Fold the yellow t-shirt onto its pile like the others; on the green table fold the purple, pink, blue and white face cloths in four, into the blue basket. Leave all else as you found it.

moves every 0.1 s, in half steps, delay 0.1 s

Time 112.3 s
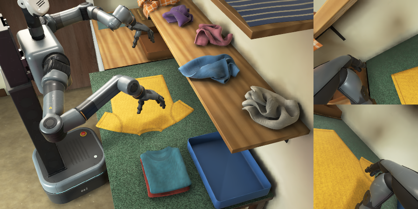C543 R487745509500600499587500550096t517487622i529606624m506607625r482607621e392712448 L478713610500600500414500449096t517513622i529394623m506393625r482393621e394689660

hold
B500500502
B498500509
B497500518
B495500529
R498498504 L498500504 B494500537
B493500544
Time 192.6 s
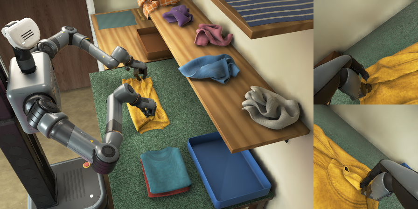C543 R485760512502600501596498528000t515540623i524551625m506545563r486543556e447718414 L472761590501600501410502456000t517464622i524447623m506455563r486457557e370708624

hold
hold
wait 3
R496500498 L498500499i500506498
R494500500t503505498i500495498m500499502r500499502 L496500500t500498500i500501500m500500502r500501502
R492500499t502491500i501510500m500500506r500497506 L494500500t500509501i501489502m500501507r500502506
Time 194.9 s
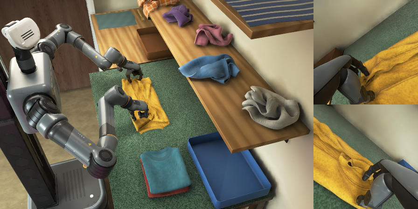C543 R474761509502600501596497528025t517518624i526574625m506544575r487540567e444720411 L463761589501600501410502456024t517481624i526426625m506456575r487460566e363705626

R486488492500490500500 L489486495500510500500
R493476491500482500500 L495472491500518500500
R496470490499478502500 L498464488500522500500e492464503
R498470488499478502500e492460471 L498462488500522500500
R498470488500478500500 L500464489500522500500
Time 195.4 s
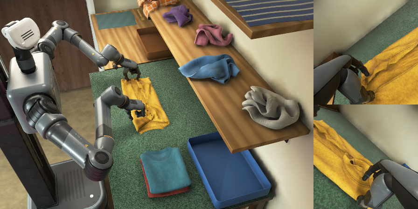C543 R471757507502600501592498538025t517518624i526574625m506544575r487540567e442716406 L460756587501600501406502467024t517481624i526426625m506456575r487460566e359699627

R496470490500476500500e486474477 L500464489498524499500
R495470491500476500500e476528486 L497464490498524499500
R497472490500480500500e468572498 L499466491500520500500
R499484493499488502500e479558504 L500480494500512500500
Re494522504
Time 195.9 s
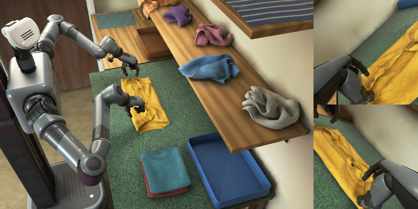C543 R470748504502600501582498557025t517518624i526574625m506544575r487540567e437718400 L460746584502600500401502488024t517481624i526426625m506456575r487460566e356691627

R502500501
hold
hold
R503500503500502500500
R510500508500504500500
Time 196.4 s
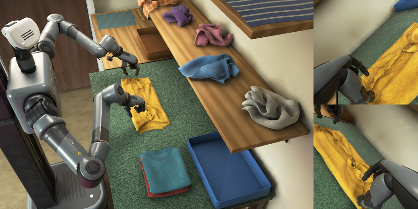C543 R470748504501600501581499559025t517518624i526574625m506544575r487540567e436721401 L460745584502600500401502490024t517481624i526426625m506456575r487460566e356691627

R516500513500508500500
R519500516501510498500
R520502519501512498500
R522502520500514500500
R524502521500514500500
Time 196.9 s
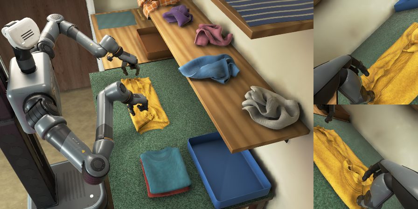C543 R474748507502600501585498552025t517518624i526574625m506544575r487540567e440723406 L460745584502600500401502490024t517481624i526426625m506456575r487460566e356691627

R522504520500514500500
R517506516500514500500
R516506515500514500500
R514508512501514498500
R513508512501512498500
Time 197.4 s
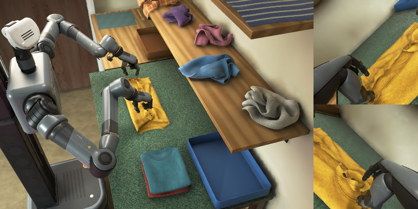C543 R480750512501600501592499540025t517518624i526574625m506544575r487540567e444726415 L460745584502600500401502490024t517481624i526426625m506456575r487460566e356691627

R511512511500512500500
R511518511500512500500
R509526510500508500500
R509532506500506500500
R503536503
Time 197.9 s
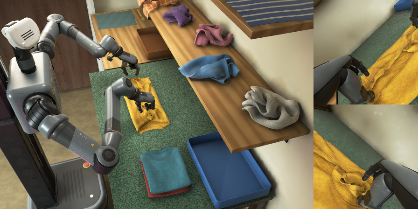C543 R483754515502600501595498530025t517518624i526574625m506544575r487540567e445728420 L460745584502600500401502490024t517481624i526426625m506456575r487460566e356691627

R501532503500502500500
R502524501
R502516501500502500500
R500508500
hold
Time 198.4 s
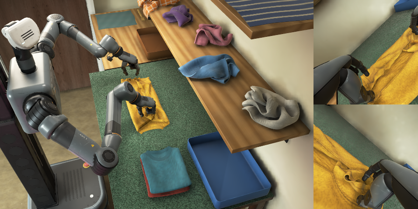C543 R484762516501600500596499528025t517518624i526574625m506544575r487540567e444731421 L460745584502600500401502490024t517481624i526426625m506456575r487460566e356691627

hold
hold
Rt500506500i499494500
hold
Rt500506500i499494500
Rt500505500i499494500
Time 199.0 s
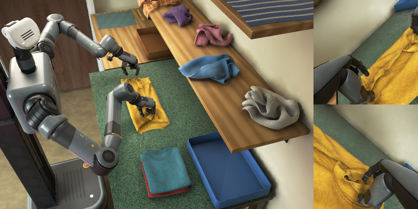C543 R484762516501600500596499527017t517523624i526569625m506544575r487540567e444731421 L460745584502600500401502490024t517481624i526426625m506456575r487460566e356691627

Rt500504500i499494500
Rt500504500i499493500
Rt500504500i499493500
Rt500505500i499493500
Rt500505500i499493500
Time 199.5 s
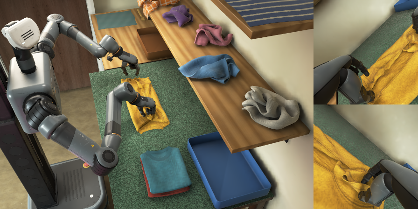C543 R484762516501600500596499527007t517529624i525560626m506544575r487540567e444731421 L460745584502600500401502490024t517481624i526426625m506456575r487460566e356691627

Rt500505500i499493500
Rt500505500i499492499
Rt500505500i499492498
Rt500506500
Rt500507500
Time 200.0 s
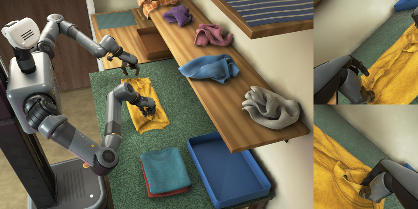C543 R484762516501600500596499527000t517535624i524551625m506544575r487540567e444731421 L460745584502600500401502490024t517481624i526426625m506456575r487460566e356691627

Rt501508499
Rt501507498i499494498
Rt502511496i499488495m500500498r500500498
Rt502515495i499485494m500500497r500500497
Rt502515495
Rm500500497r500500497
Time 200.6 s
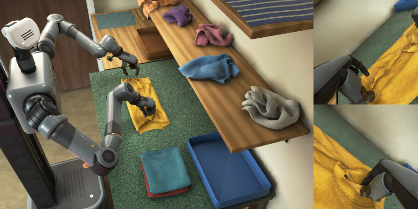C543 R484762516501600500596499527000t516536624i524550625m506544573r487540565e444731421 L460745584502600500401502490024t517481624i526426625m506456575r487460566e356691627

Rm500500497r500500497
Rm500500497
Rm500500497r500500497
Rm500500497
Rm500500497r500500497
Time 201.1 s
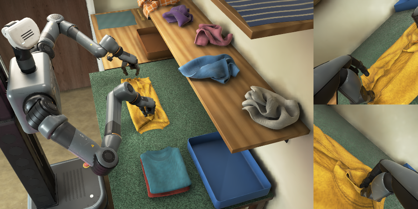C543 R484762516501600500596499528000t514537624i524549624m506544568r487540560e444731421 L460745584502600500401502490024t517481624i526426625m506456575r487460566e356691627

Rm500500497r500501497
Rm500500497
hold
Rm500501498r500501499
Rr500502499
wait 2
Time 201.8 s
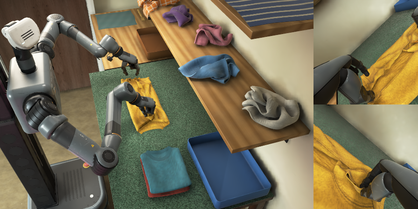C543 R484762516501600500596499528000t514537624i524549624m506545563r486543556e444731421 L460745584502600500401502490024t517481624i526426625m506456575r487460566e356691627

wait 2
R496498498
R490496498
R487494495
R487494495
R487494495
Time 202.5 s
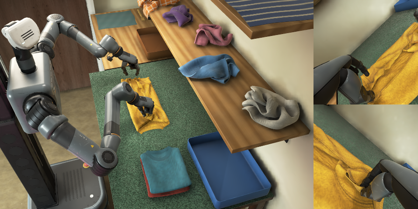C543 R482761515501600500596498528000t514537624i524549624m506545563r486543556e443731420 L460745584502600500401502490024t517481624i526426625m506456575r487460566e356691627

R489496495
R487500495
R483502495
R481502494e497496490
R481502492
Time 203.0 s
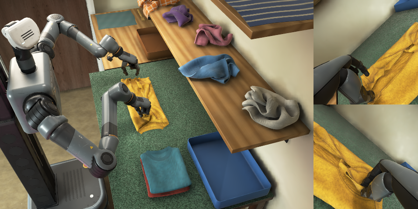C543 R478761514501600501596499527000t514537624i524549624m506545563r486543556e442732419 L460745584502600500401502490024t517481624i526426625m506456575r487460566e356691627

R483504493
R483504493
hold
R496502498
hold
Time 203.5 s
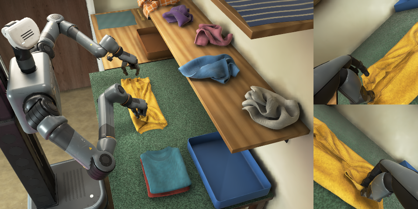C543 R474761512501600500596498527000t514537624i524549624m506545563r486543556e441732416 L460745584502600500401502490024t517481624i526426625m506456575r487460566e356691627

hold
hold
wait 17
R498500499t504512496i499490495m500500501r500499501 L507498492500508500500t500502500i500498500
R494500498t503501499i500502500m500499504r500498504 L515496484500514500500
R494500498t503487500i502519502m500499508r500498507 L518496482500516500500
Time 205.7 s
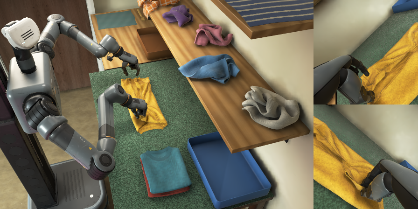C543 R474762512501600500596499528000t514536624i524548624m506545563r486543557e441732416 L461745583502600500400502493025t517482624i526425625m506456575r487460566e357691627

R494500500t503481500i502523501m500499510r500500507 L519496480500516500500
R492500499t502480500i503526500m500499508r500500506 L518496482500516500500
R492502499t500489499i501514499r500499504 L518496482500516500500
R494502498m500500502 L518496482500516500500
R494500498 L518496482500516500500
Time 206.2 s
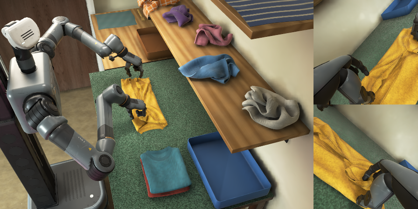C543 R472762512501600500596499528026t517517624i526576625m506543575r487541566e440732416 L467744577502600500400502509027t517483624i526424625m506456575r487460566e363694627

R493500497 L518496482500516500500
R493502497 L518496482501516498500
R491502496 L518496482501516498500
R488500497 L518496482500516500500
R486500497 L518496482500516500500
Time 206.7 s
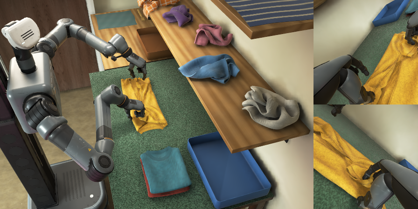C543 R470762511501600500596499528027t517516623i526576625m506544575r487540566e440733415 L472743572502600500403502524027t517483624i526424625m506456575r487460566e369697626

R486500497 L518498483500514500500
L510498491500510500500
hold
hold
hold
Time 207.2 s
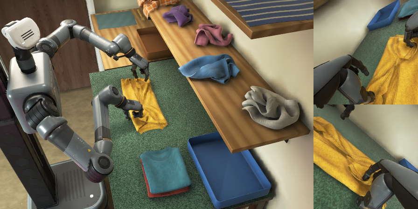C543 R468762511501600500596499527027t517516623i526576625m506544575r487540566e439733415 L475743570502600500406502533027t517483624i526424625m506456575r487460566e374698624

hold
R501494498500496500500 L503500493500502500500
R503488499501492498500 L505500487500506500500
R505484498500486500500 L510500480500510500500
R506480496500482500500 L514500471500514500500
R509474495500478500500 L519502464500518500500
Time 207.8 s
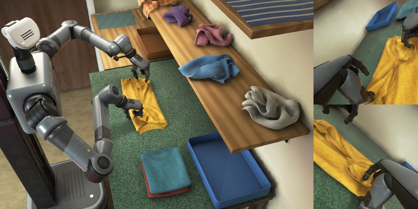C543 R468760510502600500594498534027t517516623i526576625m506544575r487540566e439731413 L476743567502600500407502537027t517483624i526424625m506456575r487460566e376699624

R509472495500474500500 L521502459500520500500
R509472495500470500500 L523502455500520500500
R509476493500470500500 L522502451500522500500
R508484490502470501500e492468471 L522504451500524500500
R506490490502470501500e491468470 L524504451498522499500
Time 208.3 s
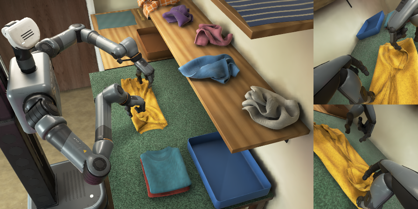C543 R471753509502600501583498556027t517516623i526576625m506544575r487540566e439724406 L482744556501600499416501554027t517483624i526424625m506456575r487460566e387702619

R506494490500472500500 L524504451498522499500
R506500490500472500500 L522504451501522498500
R507502488500470500500 L522506451501522498500
R507500488500470500500 L523506449500522500500
R507502488502472501500 L523506449500522500500e542498465
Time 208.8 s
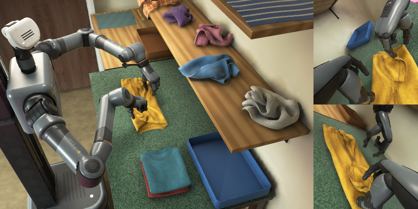C543 R473752506501600501564498577027t517516623i526576625m506544575r487540566e436717399 L488745542501600499430502571027t517483624i526424625m506456575r487460566e399705611

R507502488502472501500 L523508449500522500500
R505504487500470500500 L526508448500516500500
R505504487500470500500 L524512445500508500500
R508506486500470500500 L525518443
R506508485500470500500 L525522443499500497500
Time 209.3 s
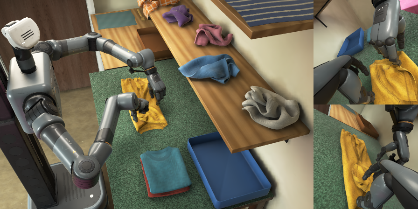C543 R474752503501600502539498592027t517516623i526576625m506544575r487540566e434712395 L495748527500600499442501582027t517483624i526424625m506456575r487460566e411706600

R507510483500472500500 L522524446
R506510485500472500500 L520524450
R503510486500476500500 L517522457
R503510488500480500500 L516520466
R501508492499484502500 L511514472
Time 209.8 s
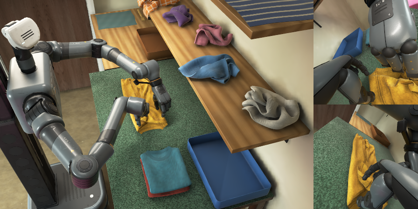C543 R476755498501600502514498599027t517516623i526576625m506544575r487540566e434709394 L502754513501600499442502582027t517483624i526424625m506456575r487460566e418709589

R502506494500490500500 L508510481
R501502498500496500500 L504504491
hold
hold
R500500500 L499500502
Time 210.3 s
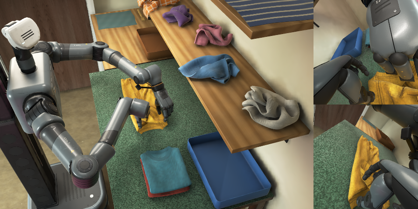C543 R476757497500600502506498600027t517516623i526576625m506544575r487540566e434710395 L504756508501600499442502582027t517483624i526424625m506456575r487460566e420710584

hold
hold
R500504500 L500504500
R500510500 L500508500
R498514499 L502512501
R497516501 L502516501
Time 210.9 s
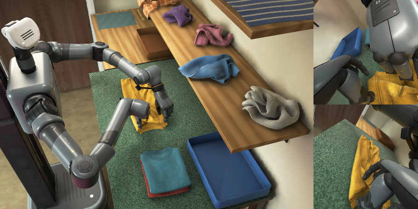C543 R476758497500600502506498600027t517516623i526576625m506544575r487540566e434710395 L504758509501600499442502582027t517483624i526424625m506456575r487460566e420710584

R497518501 L502516501
R498518499 L502516501
R498518499 L502516501
R498516499 L502516501
R498514499 L500514500
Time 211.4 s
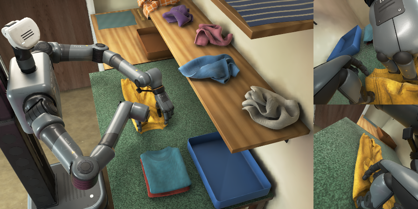C543 R476763497500600502506498600027t517516623i526576625m506544575r487540566e433712395 L504762509501600498442502582027t517483624i526424625m506456575r487460566e420712583

R497510501 L500510500e503496499
hold
R500502500 L500502500
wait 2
R500504500 L500504500
hold
Ri500500501
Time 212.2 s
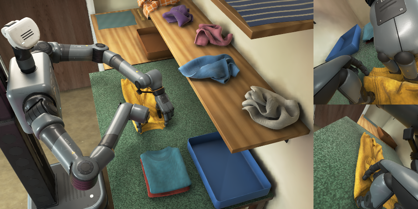C543 R476765497500600502506498600027t517516623i526576625m506544575r487540566e433713395 L504764509501600499442502582027t517484623i526424625m506456575r487460566e420712583

hold
Rt500501501
Ri500501500
Lt501499500
hold
Rt500506500i499495500 Lt500494500i499505500
R499504502 L499504502t500495500
R500504504i499494500 L498504504
R500506504t500506499i499493499 L498504504t501495500i500505500
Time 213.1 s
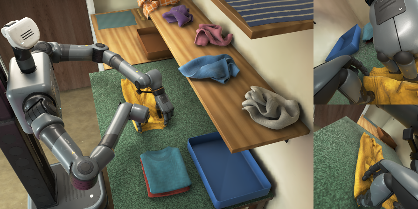C543 R476764497500600502506498600022t516520624i526573625m506544575r487540566e433713395 L504764509501600499442502582023t516481624i526428625m506456575r487460566e420712583

R500506504t500506499i499493499 L498506504i499505500
R501506503 L498506504t500496500
R501506503t501505500i500495500 L498506504t500495500i499505500
R501506503i500495500 L498506504i500505500
R501506503t500504500i499495500 L498506504t500495500i499505500
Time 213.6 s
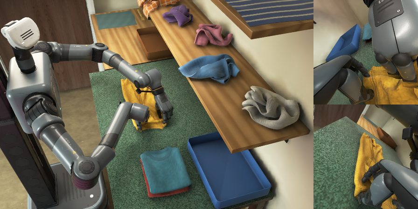C543 R476765499500600503506497600014t516525624i525568625m506544575r487540566e434714396 L503764510501600499442502582015t517477624i525435625m506456575r487460566e419712584

R501506503t500505500i499494500 L498506504t500495500i499505500
R501506503t500505500i499494500 L498506506t500495500i499505500
R503506503t500505500i499493500 Lt500495500i499506500
R503508503t500506499i499492499 L498506504t500495500i499506500
Rt500506500i499492499 L498506504t500494500i499506500
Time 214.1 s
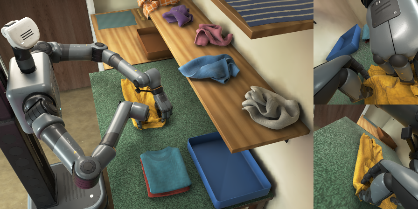C543 R476764500500600503506497600006t516531624i525562626m506544575r487540566e434715397 L503764511501600499442502582006t516472624i524443625m506456575r487460566e419713585

R502508501i500497499 Lt500494500i499507500
R503508499t501505500 Lt500494500i499507499
Rt501507499 L502508501t500493499i499507498
Rt501507499 Lt501494498
Rt501507499 Lt501490497i499507497m500500498r500500498
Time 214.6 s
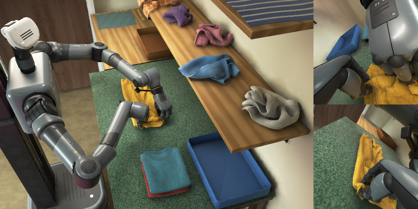C543 R475764501500600503506497600000t516536624i525560625m506544575r487540566e435715397 L502764512501600499442502582000t516468624i524451625m506456575r487460566e418713586

Rt501506500 Lt501486496i499511495m500500497r500500497
Rt501507500
Rt501505499i500495499m500500499 Lt502486496m500500497r500500497
Rt501509496i499490497m500500498r500500499 Lm500500497r500500497
Rt502513495i499485496m500500497r500500497 Lm500500497
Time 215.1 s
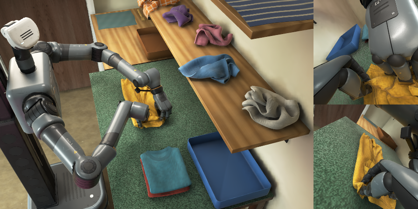C543 R476764501500600502506498600000t516539625i525560625m506544575r487540566e435715397 L502764512501600499442502582000t516467624i524452624m506456571r487460563e418713586

Rt502513495m500500497 Lm500500497r500500497
Ri499488496m500500497r500500497 Lm500500497
Rm500500497r500500497 Lm500500497r500499497
Rt502512496m500500497 Lm500500497
Rm500500497r500500497 Lm500500497
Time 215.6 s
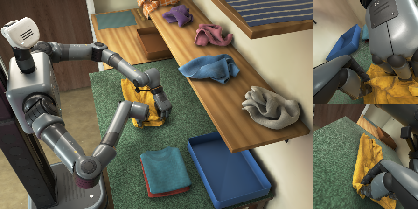C543 R476764501500600502506498600000t516541624i524556625m506544570r487540562e435715397 L502764512501600499442502582000t516467624i524451624m506456567r487459558e418713586

Rm500500497r500500497 Lr500499499
Rm500500497 Lm500499498
Rm500500497r500501498 Lr500499499
Rm500500497r500501498 L503506499r500499499
R500500500m500501498 L501498503
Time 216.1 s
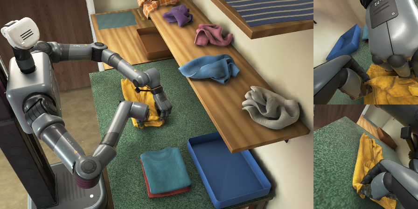C543 R476764501500600503506497600000t515541624i524556625m506544565r487541558e435715397 L502764512501600499442502582000t516467624i524451624m506455563r487458557e418713586

R498490504r500501499 L500492504
R497484507m500501499 L500486506
R495478511r500501499 L496480509
R493468523499500497500 L491470522502500496500
R490460535500500496500 L490462535502500494500
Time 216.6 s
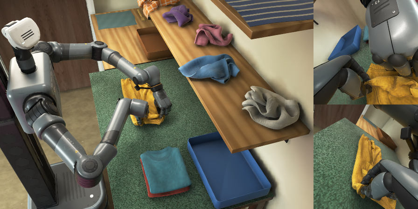C543 R475760503500600502506498600000t515541623i524556625m506545563r486542556e436714398 L502761514502600499442502582000t516466624i524451624m506455563r486457556e418712588

R487458542 L490458541500500494500
R487458542501500498500 L488458540500500494500
R488456540502498496500e525494528 L489460539502500494500
R488456540502498496500e525490528 L489460539502500494500
R487458542502500496500 L490460541502500494500
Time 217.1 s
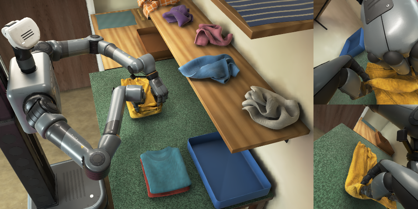C543 R472748514503600502505497600000t515541623i524556625m506545563r486542556e442714405 L499749525508600500442504582000t516466624i524451624m506455563r486457556e412708598

R487458542 L490458541502500494500
R488458540501500498500 L488460540502502494500
R490456541502500496500 L489460539503502493500
R488456540502500496500 L489460539503500493500
R488458540502500496500 L490458541500500494500
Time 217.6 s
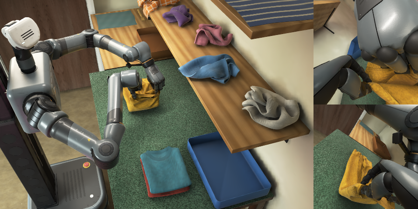C543 R469736526506600504505496600000t515541623i524556625m506545563r486542556e449712414 L496738536515599503443506582000t516466624i524451624m506455563r486457556e406703606

R487458542502500496500 L490460541502500494500
R488458540 L489462539502500494500e476476523
R490468535501500498500 L491470533
R491480529 L493480527
R491486527 L494486526
